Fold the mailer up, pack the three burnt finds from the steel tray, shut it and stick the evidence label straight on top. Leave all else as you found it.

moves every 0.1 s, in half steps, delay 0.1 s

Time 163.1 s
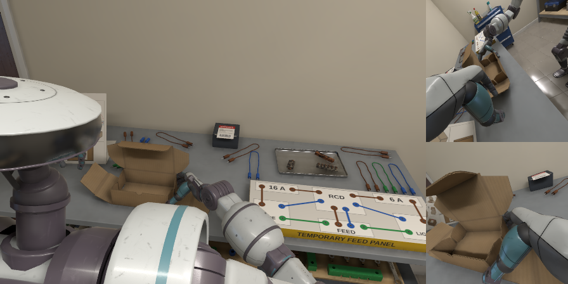C533 R467710487421561510512500599119t522487650i530638646m507636652e570692360 L375686495494600500401494509025t521473653i522410655m509446592e296633407

hold
hold
hold
hold
L500500500
Rt495519503i500496502m500480503 L500498497
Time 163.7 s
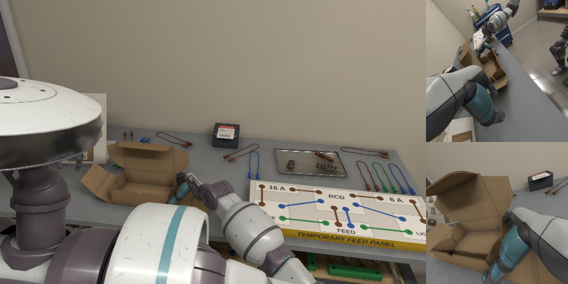C533 R467710487421561510512500599119t522486650i530638646m507636652e570692360 L374687495493600500401493509025t521473653i522410655m509446592e296632407

hold
hold
hold
L493514507500502486500
L487526513499502473500
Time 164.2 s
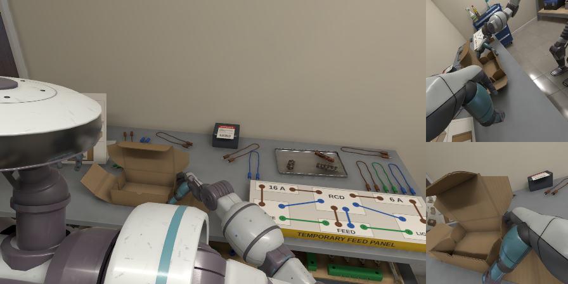C533 R467710487421561510513500599119t521486650i530638646m507635653e570692360 L374686495494600500401494509025t521473653i522410655m509446592e296632407

L484536513497502469500
L489538511497502472500
L496548507
L503554503500500494500
L514550500500500497500e507516501
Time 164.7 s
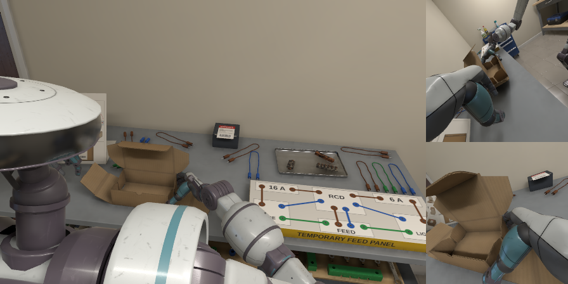C533 R467710487421561510513500599119t521486650i530638646m507635653e570692360 L373697497515599498402516511025t521473653i522410655m509446592e296640404

L521540499500500497500
Rt495519503i500497501m499480503 L535524496500500494500
L547512493500500492500
L551502494500500489500
L549504493497500486500
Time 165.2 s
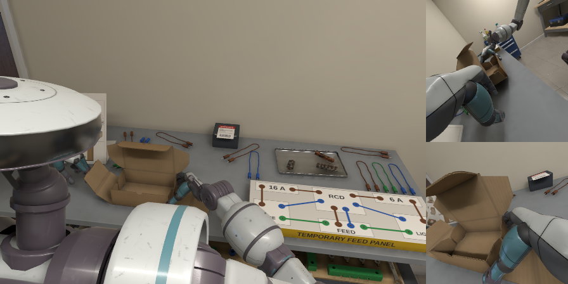C533 R467710487421561510513500599119t521486650i530638646m507636653e570692360 L381704496521598498403521511025t521473653i522410654m509446592e298644405

L548502494499500479500
L547500496499500473500e508524497
L542498494497500469500
L541492496496500467500
L540492494496500467500
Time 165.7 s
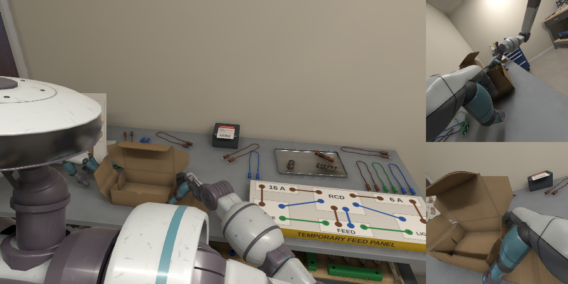C533 R467710487421561510513500599119t521486650i530638646m507636653e570692360 L396703494545589496411545510024t521473653i522412654m509446592e302653405

R499506499 L540490494497500469500
L538488496497500475500
L535484496497500480500i499496501
L523488497
L510496499i499495501
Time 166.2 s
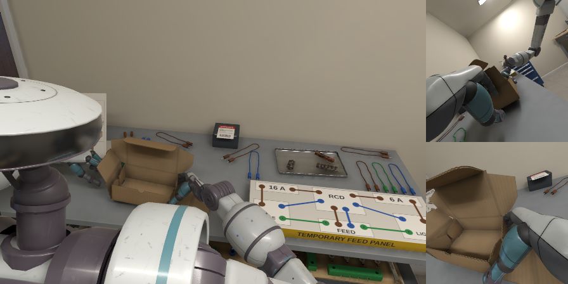C533 R468710487420559510513501599119t520486650i528639646m509636653e570692359 L404699493563578494423563508024t521473653i522412655m509446592e305660404

hold
Rt497519503i502497501m497480502 Li499495500
hold
L508498500500500500500i499495500
L521490501499502499500e506496511
L535488501499504499500i499494500e511496517
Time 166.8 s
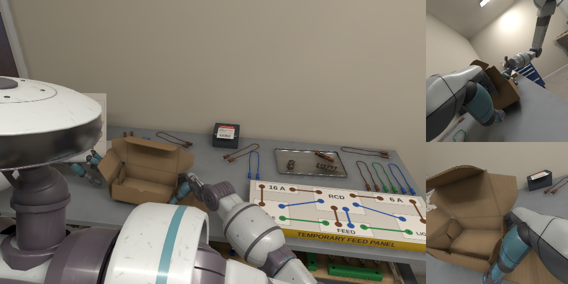C533 R468710487420559510513501599119t520486650i528639645m509636653e570692359 L405698493564577494424564508024t521473653i522412655m509446592e305661403

L544492499500502500500
L549502496i499491500
Rt502522504i502488505m497487501 L554510491500500506500i498487501
L552516490501500513500i498484501
L548518491503502523500i497479502
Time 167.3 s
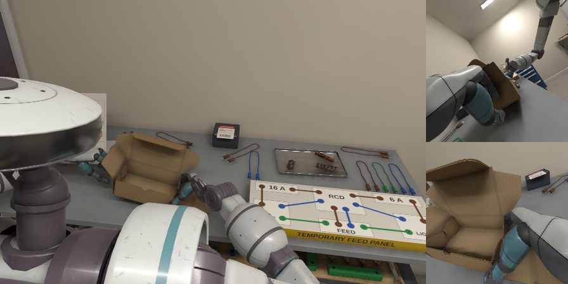C533 R470710487418557510513502599119t518486650i526639645m509637652e572691358 L413696493564576493424565509018t521473653i524424652m509446592e308662406

L547520490503502531500i496473503
L547520490503500537500i495469504e506462528
L544520490506500540500i495464504e506456531
L542522491506502542500i494459504m500499501e510456535
L542526489504502544500i494456503e516458538
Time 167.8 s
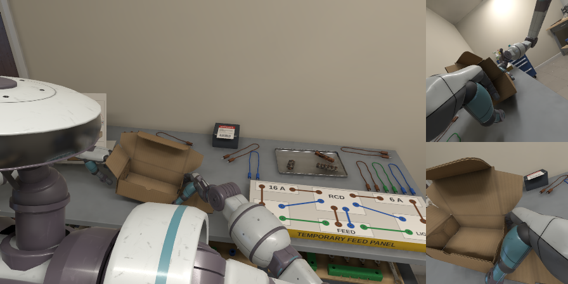C533 R472710487418556510514502599119t516487649i524639645m508637652e573690358 L416699493544590496411544510017t521474653i524426652m509446593e307653411

L545528489504502547500i494454502
L547526487504502544500i494452500m499500500
L545524489503502534500i494451499
Li494450497
Li494450497
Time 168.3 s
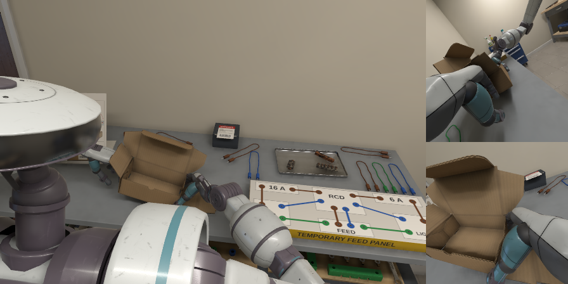C533 R474710487418557510514503599119t513487649i523640644m506638652e573690357 L415701493529596498405529509020t521473653i523421654m508445593e308648414

hold
hold
L544516487m501501500
hold
Lm501501499
hold
Lm500500499
hold
hold
Lm499500500
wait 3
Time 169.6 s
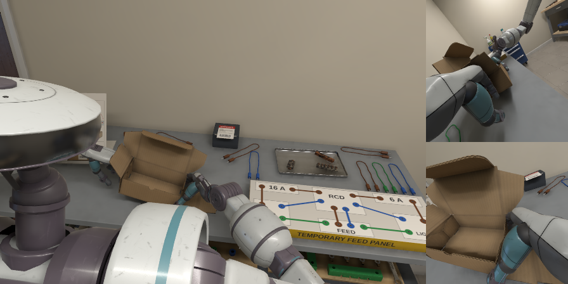C533 R474710488418557511515503599119t512487649i522640644m506638652e573690357 L416701493528596498405529510020t521474653i523421654m509446593e308648414

hold
hold
hold
hold
hold
Lm501501500
hold
hold
Lm500500499
hold
hold
hold
Li494452497
hold
hold
Li495452497m499500500
hold
hold
hold
hold
hold
hold
Lm501500500
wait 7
Li495452497m499501500
hold
hold
Li495451497
Lm500500499
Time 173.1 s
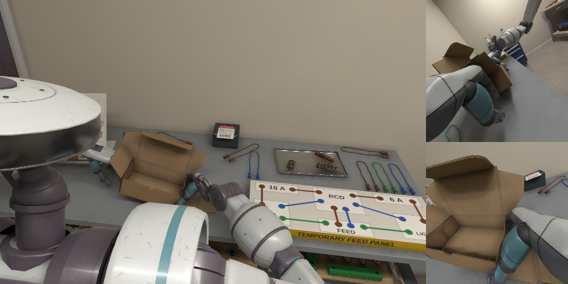C533 R474710488418557511515503599119t512487649i522640644m506638652e573690357 L416701493528596498405528510020t521474653i523421654m509445593e308648414

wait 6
Lm501500499
hold
hold
Lm500501500
hold
hold
hold
hold
L523514491500504511500
L503514494499504504500m499500500
L489510497499504501500
L482504501500502497500e494498497
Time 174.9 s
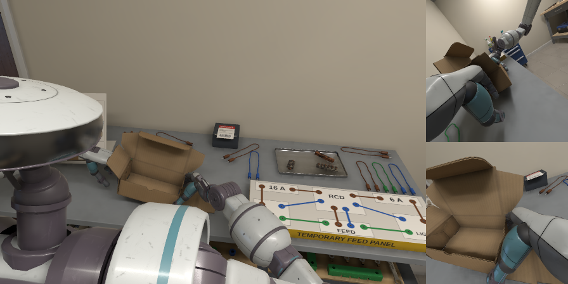C533 R472710487419558510514502599119t514487649i524640645m507637652e572690358 L412702493531595497406531511022t521474653i523416654m508446593e306650412

L479502504500502494500e493498493
L477502503499500493500
L476502504499500490500i495465496
L472506506499500490500i496471496
L469506506i497479497m501500500
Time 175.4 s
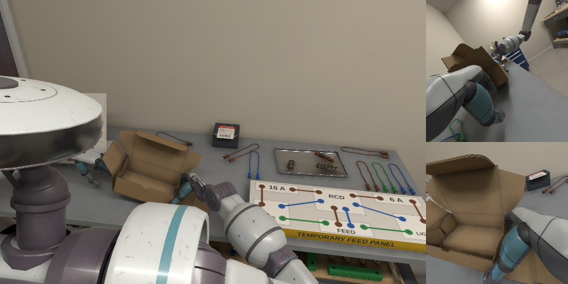C533 R469710487419558511514501599119t520486650i525639645m508637652e571692359 L404703494539592496409539511034t521474653i520393655m508446593e304651409

L466504506i498488498
Rt499522504i503489504 L463504506500500506500i499498499
L460506506500500511500i500506501e489480500
L456506507501500516500i500513502
L455504509503498520500i502522501
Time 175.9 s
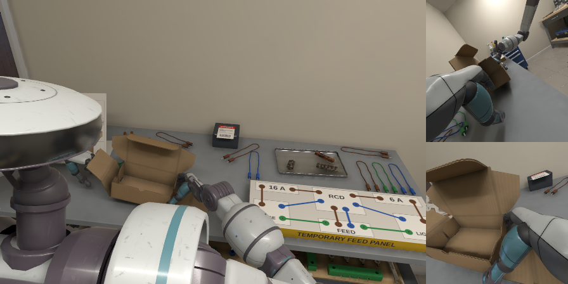C533 R467711487421560510513500599119t521486650i529637646m508636652e570692359 L392704496534594496407534512036t521474653i519389655m509446593e301648407

L455504509503500523500i502520500
Rt500523504i499491503 L456502507501500521500i502514499
L472502506500500514500
L490500501
hold
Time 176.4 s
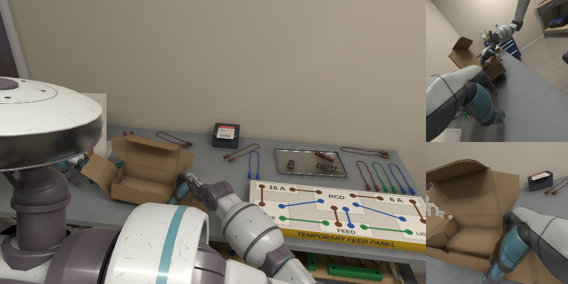C533 R467711487421561510513500599119t521486650i528638646m508636652e570692360 L383705497521598498403521512026t521474653i522409654m509446593e300644407

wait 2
Ri499491503m500487502
L483498497501498501500
L453494493500494506500
R499502499499500499500 L436482490501494507500e467470470
R497502500497500494500 L438470492503494506500
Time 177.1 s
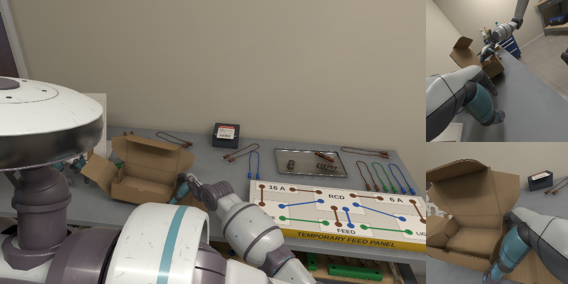C533 R467711487421561510512500599119t521486650i528638646m508637652e570692360 L377704496518598498402518509026t521473653i522409654m509446593e297643405

R494502500497500492500 L456448496507494504500
R494502500497500489500i498490503m501486502 L480426497508496503500
R496502501497500489500 L508416500511498500500
R497502500497500489500 L538426501513498499500e492476497
R497502500497500489500 L562444503511498497500e500484506
